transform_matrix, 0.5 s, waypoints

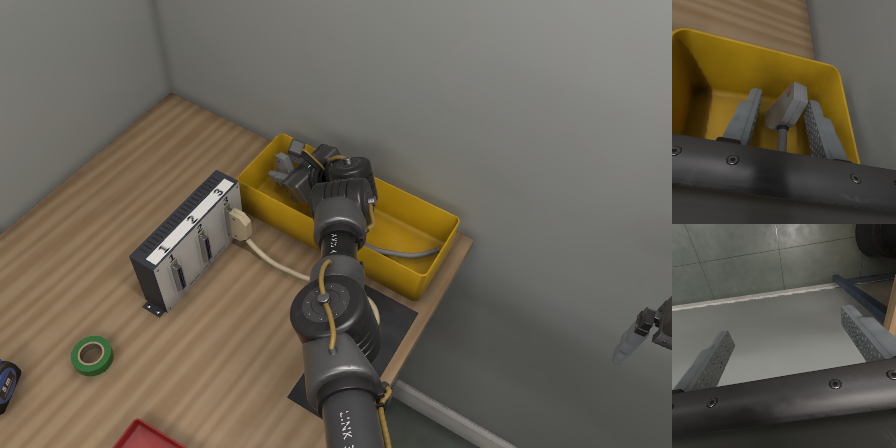R 481 82 290, 0 0 -100, 0 100 0, 110. L 724 735 69, 31 80 -52, 95 -26 18, 45. Camera 28 340 946, 56 23 -80, 44 -90 5
right matrix: -1.000 0.001 -0.001 0.481 0.001 1.000 0.000 0.082 0.001 0.000 -1.000 0.290; gripper: 0.110
left matrix: -0.007 0.951 0.310 0.724 0.548 -0.255 0.796 0.735 0.836 0.176 -0.520 0.069; gripper: 0.045

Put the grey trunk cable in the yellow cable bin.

right matrix: -1.000 0.001 0.000 0.480 0.001 1.000 0.000 0.082 0.000 0.000 -1.000 0.290
left matrix: -0.006 0.951 0.309 0.698 0.551 -0.255 0.794 0.671 0.834 0.175 -0.523 0.148
